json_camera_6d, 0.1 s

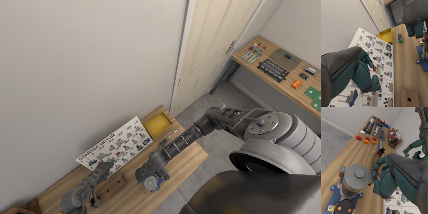R -87 401 726, 3 48 88, -88 43 -20, 0, tips 10 38 106, 24 55 109, 6 44 70, -10 41 62. L -287 361 708, 0 43 90, -36 84 -40, 13, tips 17 -27 106, 18 -67 108, 6 -44 74, -10 -40 66. Base. Camera 1026, 0 -43 -90
{"right": {"position": [-0.087, 0.401, 0.726], "rotation": [0.477, 0.762, -0.439, -0.878, 0.432, -0.204], "gripper": 0.000, "thumb": [0.010, 0.038, 0.106], "index": [0.024, 0.055, 0.109], "middle": [0.006, 0.044, 0.070], "ring": [-0.010, 0.041, 0.062]}, "left": {"position": [-0.287, 0.361, 0.708], "rotation": [0.932, 0.329, -0.152, -0.362, 0.841, -0.403], "gripper": 0.013, "thumb": [0.017, -0.027, 0.106], "index": [0.018, -0.067, 0.108], "middle": [0.006, -0.044, 0.074], "ring": [-0.010, -0.040, 0.066]}, "base": [0.000, 0.000, 0.000]}

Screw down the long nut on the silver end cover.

{"right": {"position": [-0.087, 0.400, 0.727], "rotation": [0.476, 0.762, -0.438, -0.879, 0.432, -0.203], "gripper": 0.000, "thumb": [0.016, 0.044, 0.103], "index": [0.022, 0.048, 0.104], "middle": [0.006, 0.044, 0.070], "ring": [-0.010, 0.041, 0.062]}, "left": {"position": [-0.287, 0.361, 0.708], "rotation": [0.932, 0.329, -0.152, -0.362, 0.841, -0.403], "gripper": 0.013, "thumb": [0.017, -0.027, 0.106], "index": [0.018, -0.067, 0.108], "middle": [0.006, -0.044, 0.074], "ring": [-0.010, -0.040, 0.065]}, "base": [0.000, 0.000, 0.000]}
